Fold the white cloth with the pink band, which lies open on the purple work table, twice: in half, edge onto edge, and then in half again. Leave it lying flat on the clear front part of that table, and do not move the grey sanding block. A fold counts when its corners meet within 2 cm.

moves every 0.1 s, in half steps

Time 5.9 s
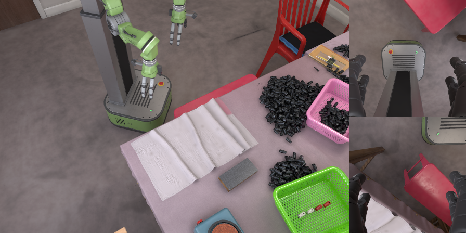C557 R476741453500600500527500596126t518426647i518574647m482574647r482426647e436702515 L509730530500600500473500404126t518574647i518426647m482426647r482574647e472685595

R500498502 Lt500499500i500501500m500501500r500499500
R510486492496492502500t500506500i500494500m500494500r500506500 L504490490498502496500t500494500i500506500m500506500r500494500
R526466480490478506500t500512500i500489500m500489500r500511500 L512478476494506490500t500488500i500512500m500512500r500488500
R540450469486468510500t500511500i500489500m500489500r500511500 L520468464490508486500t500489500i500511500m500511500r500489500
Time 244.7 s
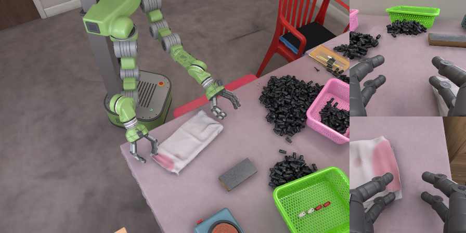C557 R473764370541569441418500443044t518470647i518530647m482530647r482470647e444778458 L567752422559531425421500438073t518545646i518455647m482455647r482545647e498752537

L498484508
hold
hold
R500498502r500496500 L482492518502502502500
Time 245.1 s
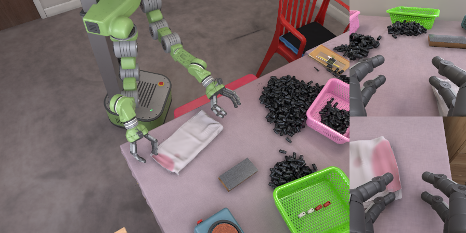C557 R473764370541569441418500443044t518470647i518530647m482530647r482470647e444778458 L567751423559531425421500438073t518545646i518455647m482455647r482545647e498752537

R498492502 L464486532504504502500
R496484506 L455482541504504502500
R492476512 L453484541504504504500
R494472510r500501500 L453482541504506504500
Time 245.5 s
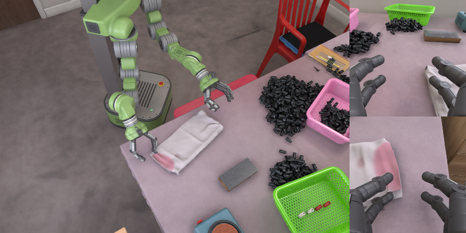C557 R472761371541569441418500443044t518470647i518530647m482530647r482467647e444777458 L558748431556534424419500441073t518545646i518455647m482455647r482545647e495756543

R500472502r500503500 L453482541506506504500
R510478486 L455482541506504504500
R516488472 L455484541506504504500
R520498464 L455484541504506504500
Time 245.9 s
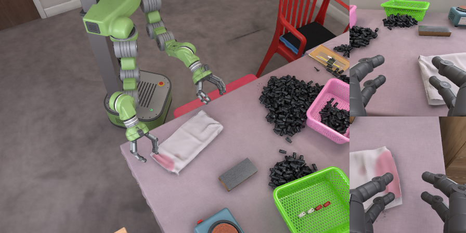C557 R474757367541570441418500443044t518470647i518530647m482530647r482470647e445773454 L549745439552539424417500444073t518545646i518455647m482455647r482545647e491758548

R522504464 L457484539504506504500
R516502478 L470488524
L486494510
hold
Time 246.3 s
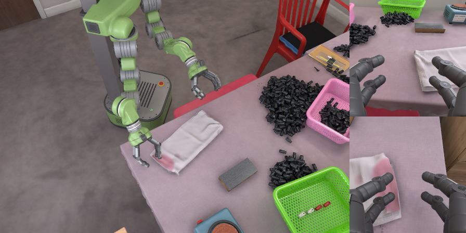C557 R477758363541569441418500443044t518470647i518530647m482530647r482470647e446771451 L544744443550540423416500446073t518545646i518455647m482455647r482545647e488759552

R498500502
hold
R498508500
R498516500
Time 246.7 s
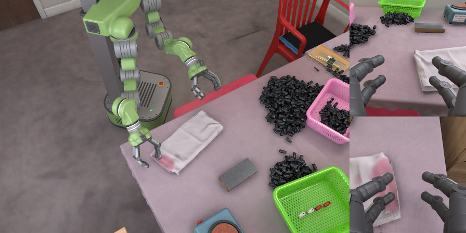C557 R477759363541569441418500443044t518470647i518530647m482530647r482470647e446772452 L544744443550540423416500446073t518545646i518455647m482455647r482545647e488759552

R498522500
R500518500
R500512500
R500508502
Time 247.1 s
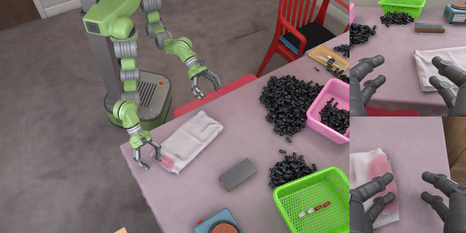C557 R477763363541569441418500443044t518470647i518530647m482530647r482470647e446775453 L544744443550540423416500446073t518545646i518455647m482455647r482545647e488759552

R498504506
R496502510
R496500512
R496498512r500500499
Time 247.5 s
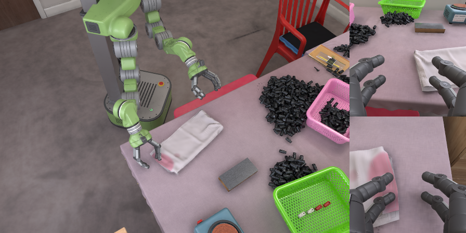C557 R477764364541569441418500443044t518470647i518530647m482530647r482471647e446776454 L544744443550540423416500446073t518545646i518455647m482455647r482545647e488759552

R496498512
R496500510
R498498508r500499500
R498498504
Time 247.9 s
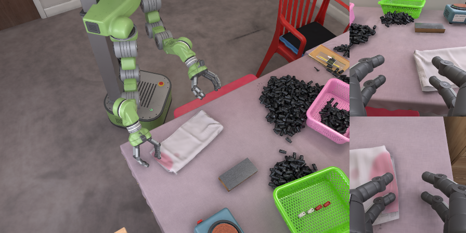C557 R476764366541569441418500443044t518470647i518530647m482530647r482471646e446776455 L544744443550540423416500446073t518545646i518455647m482455647r482545647e488759552

hold
Rr500498501
hold
R500496502 L500498506t500503500i500497500m500497500r500503500
R500488502 L500490518502498500500
R498474502t500497500i500502500m500502500r500496500 L502480534i500497500
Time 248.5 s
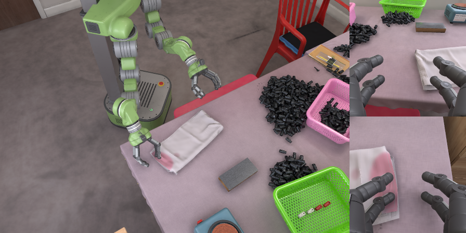C557 R476762365541569441418500443044t518470647i518530647m482530647r482469647e446776455 L544743445550541424417500445078t518547646i518453647m482453647r482547647e488759552

R492454498t500492500i500508500m500508500r500491500 L503472542
R484438496t500498500i500502500m500502500r500498500 L503472544502498502500
R472428498t500495500i500506500m500506500r500495500 L503472544
R460430505498504500500t500491500i500509500m500509500r500492500 L505476544502498502500
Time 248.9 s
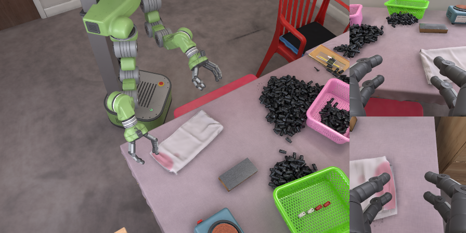C557 R472750365541569441418500443056t518464647i518536647m482536647r482464647e444768451 L545738454551542425417500444079t518548646i518452647m482452647r482548647e488758556

R442432515498512500500t500487500i500513500m500513500r500487500 L505476542
R428438525498518498500t500490500 L503474542502498500500e504500508
R420440531498520498500 L503472544502496500500e506500506
R418442533498522498500 L503476540e506502502
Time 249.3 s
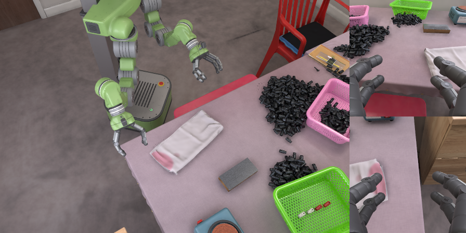C557 R458738370534568435412500453078t518452647i518547647m482547647r482452647e439762450 L546732462552543426418501443079t518548646i518452647m482452647r482548647e489759559

R418440533498522500500 L502482526e506502498
R422446531498520500500m500501500e482478506 L500494510500500502500e504500498
R450464521498512500500
R480486508
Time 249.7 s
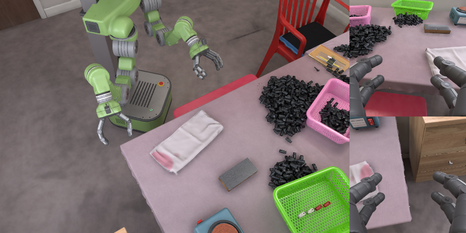C557 R445729375527567430407500464079t518452647i518547647m482548647r482452647e433756452 L546731464552544426418500443079t518548646i518452647m482452647r482548647e490759559

hold
hold
hold
L498498504
hold
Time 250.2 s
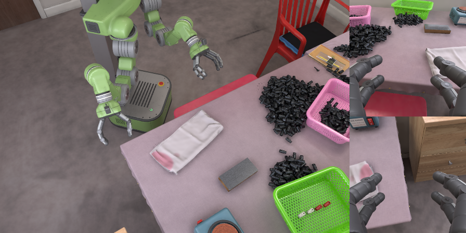C557 R445729374527567431407500464079t518452647i518547647m482548647r482452647e433756452 L547731464552544426418500443079t518548646i518452647m482452647r482548647e490759559

hold
hold
hold
hold
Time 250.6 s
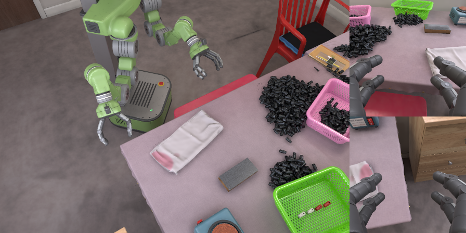C557 R445729374527567431407500464079t518452647i518547647m482548647r482452647e433756452 L547731464552544426418500443079t518548646i518452647m482452647r482548647e490759559

hold
hold
hold
hold
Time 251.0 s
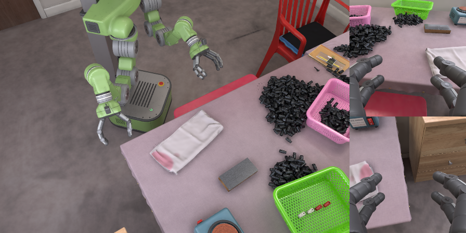C557 R445729374527567431407500464079t518452647i518547647m482548647r482452647e433756452 L547731464552544426418500443079t518548646i518452647m482452647r482548647e490759559

done
